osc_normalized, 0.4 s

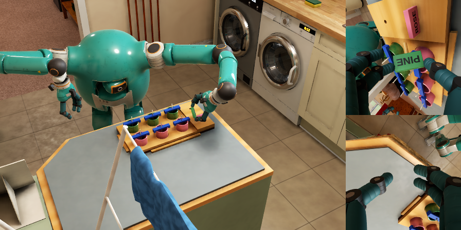R 379 -154 150, -6 6 -100, -86 50 9, 31, tips 0 -25 146, 12 24 147, -12 23 147. L 410 375 129, -53 -40 -74, 82 -1 -58, 52, tips 0 40 146, 12 -37 146, -12 -20 146. Base. Camera 1677 145 1120, -78 8 -62, 12 99 -2

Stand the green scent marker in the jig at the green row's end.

[0.000, 0.000, 0.000, 0.000, 0.000, 0.000, 0.49, 0.000, 0.000, 0.000, 0.000, 0.000, 0.000, 0.000, 0.000, 0.000, -0.200, -0.014, -0.007, -0.366, -0.200, -0.614, 0.42, 0.000, 0.000, 0.000, 0.000, 0.000, 0.000, 0.000, 0.000, 0.000, 0.000, 0.000, 0.000]
